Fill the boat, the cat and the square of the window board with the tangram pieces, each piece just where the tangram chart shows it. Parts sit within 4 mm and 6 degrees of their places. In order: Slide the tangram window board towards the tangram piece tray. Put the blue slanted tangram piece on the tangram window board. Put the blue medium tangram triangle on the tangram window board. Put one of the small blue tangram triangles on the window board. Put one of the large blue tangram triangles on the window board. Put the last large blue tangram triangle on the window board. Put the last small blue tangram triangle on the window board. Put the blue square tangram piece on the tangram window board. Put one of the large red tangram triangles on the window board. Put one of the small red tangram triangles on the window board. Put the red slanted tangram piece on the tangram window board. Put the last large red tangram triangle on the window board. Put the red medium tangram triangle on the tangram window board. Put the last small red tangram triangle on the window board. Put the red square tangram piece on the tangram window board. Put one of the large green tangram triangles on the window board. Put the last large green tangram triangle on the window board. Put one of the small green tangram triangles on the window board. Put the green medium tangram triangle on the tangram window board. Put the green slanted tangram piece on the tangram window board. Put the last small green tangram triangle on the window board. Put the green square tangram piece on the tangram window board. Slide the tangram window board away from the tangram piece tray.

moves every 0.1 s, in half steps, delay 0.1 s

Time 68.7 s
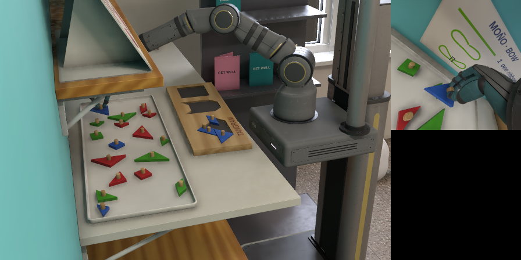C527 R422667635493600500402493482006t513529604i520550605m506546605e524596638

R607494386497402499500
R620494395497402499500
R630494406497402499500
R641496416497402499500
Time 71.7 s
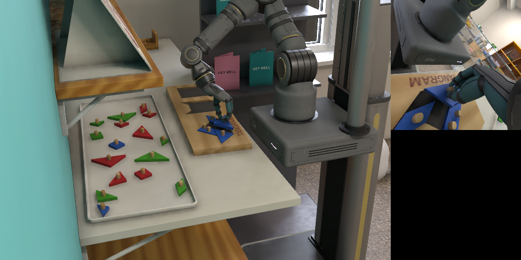C527 R519672616505600496575494434006t513529604i520550605m506546605e555588665

R498518501
R500514500
R500510500
R502508499
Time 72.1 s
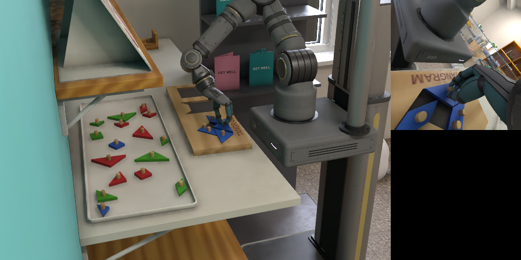C527 R519675616505600495575493434006t513529604i520550605m506546605e553590666

R502504499
R504502498
hold
hold
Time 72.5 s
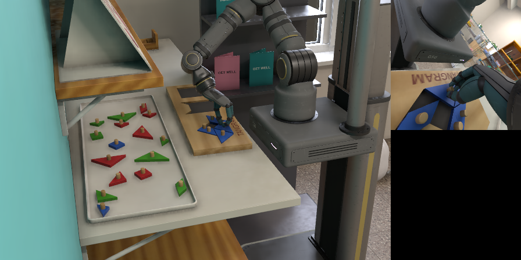C527 R519676616505600496575494434006t513529604i520550605m506546605e553590666

R500500500
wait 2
Rt500501500
R500502500t501500500i500501500
Rt500499500m500501500
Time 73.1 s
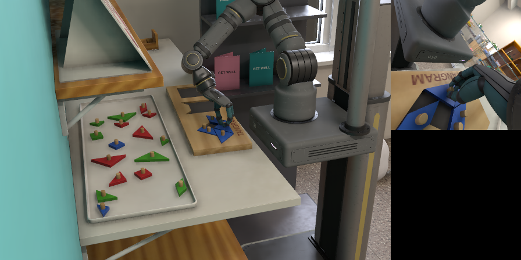C527 R519676616505600496575494434007t513528604i520550605m506546605e553590666

Rt500498500i500502500m500502500
Rt500497500i500503500m500503500
R498498501t500497500i500504500m500504500
R498486501t500494500i500506500m500510500
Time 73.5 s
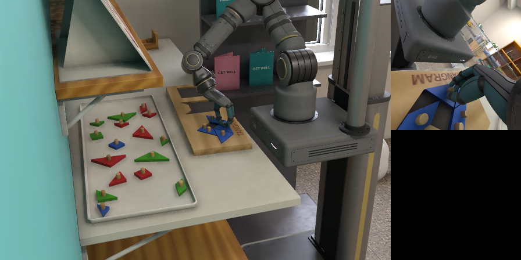C527 R519676616505600496575494434011t513526605i520552605m506548605e553590666

R497474499t500496500i500504500
R490460494500504500500
R475454485500510500500
R442456464500524500500
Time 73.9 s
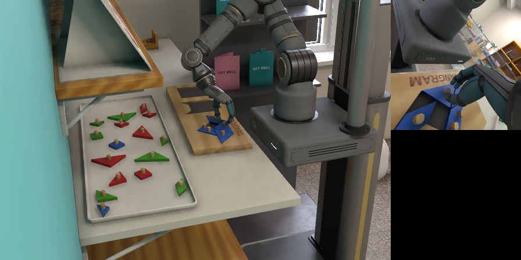C527 R519672616505600496574494433022t513522604i520557605m506557605e554589665

R410462443500538500500
R377472420500552500500
R354482404500562500500
R340490395500568500500
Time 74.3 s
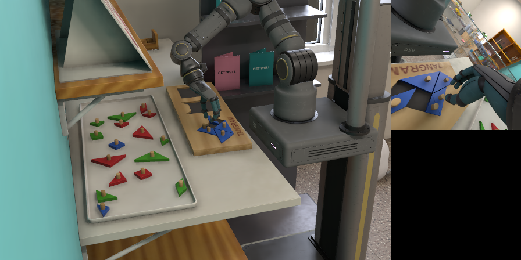C527 R506667607504600495560494420023t513522604i520557605m506557605e550588662

R334496392501570502500
R331500391501572502500
R331500391501572502500
R331500391501574502500
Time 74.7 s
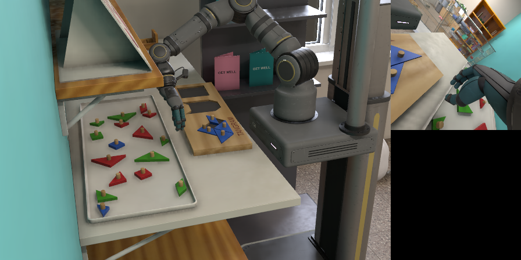C527 R481666591503600495528495404023t513522604i520557605m506557605e535593654

R331500389502574504500
R331502389502574504500
R331502391502572504500
R341504397502568504500
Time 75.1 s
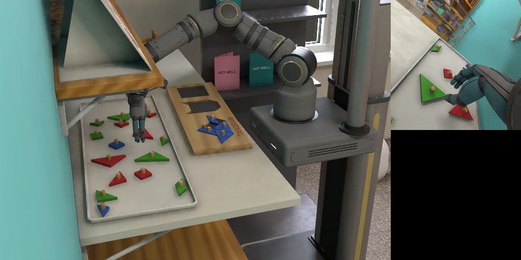C527 R455666574501600496490496401023t513522604i520557605m506557605e522599640

R354506406502562504500
R383506423500550504500
R411506441500540504500
R443506461500526504500
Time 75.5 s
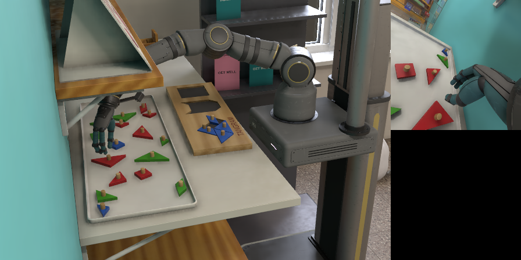C527 R434667560500600496460496409023t513522604i520557605m506557605e514611620

R467504478501516502500
R482504491501508502500
R492502497
hold
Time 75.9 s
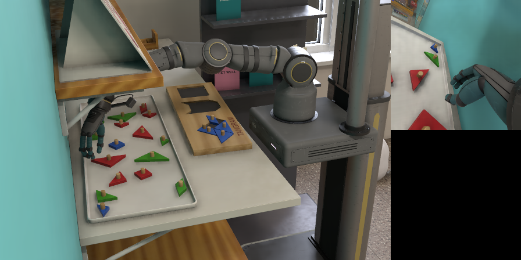C527 R428668556499600496452496413023t513522604i520557605m506557605e512619610

hold
hold
B500503500
B500513500
R500498500 B501528500
